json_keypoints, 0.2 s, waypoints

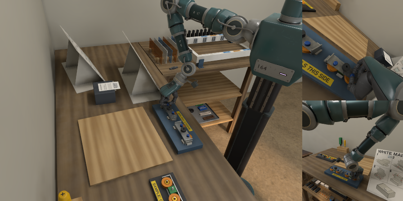R 201 -372 40, 0 0 -100, 87 -49 0, 1, tips 19 35 105, 18 58 108, 6 43 64, -10 40 57, -21 41 52. Base. Camera 968 119 754, -63 -49 -60, -64 77 4
{"arm": {"points": [200.1, -372.3, 160.0, 191.6, -367.0, 40.0, 209.5, -377.0, 40.0], "thumb": [18.8, 35.3, 104.7], "index": [18.3, 58.2, 107.5], "middle": [6.2, 43.4, 64.0], "ring": [-9.8, 40.4, 57.2], "little": [-21.5, 40.5, 51.9]}, "base": [0.0, 0.0, 0.000]}

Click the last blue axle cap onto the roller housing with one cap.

{"arm": {"points": [198.2, -373.6, 146.5, 188.6, -368.4, 26.6, 206.0, -378.2, 26.4], "thumb": [20.9, 60.0, 88.4], "index": [24.5, 32.5, 88.2], "middle": [6.2, 44.4, 63.0], "ring": [-9.9, 41.6, 56.4], "little": [-21.1, 40.6, 51.7]}}
